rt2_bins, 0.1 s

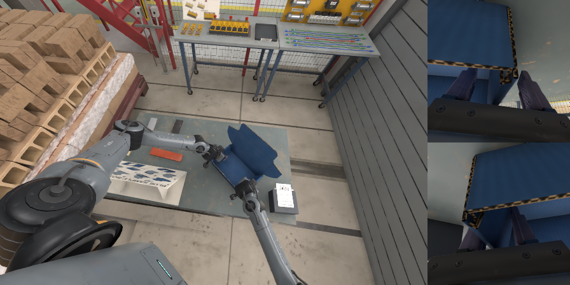R 488 8 33, 46 -8 -89, 15 99 -1, 41. L 529 258 33, 49 -1 -87, 15 98 8, 68. Base. Head 41 62. Camera 208 42 892, 35 31 -88, 66 -75 0

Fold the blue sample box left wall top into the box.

0 127 128 143 127 128 131 145 124 133 148 130 131 125 72 128 128 128 128 128
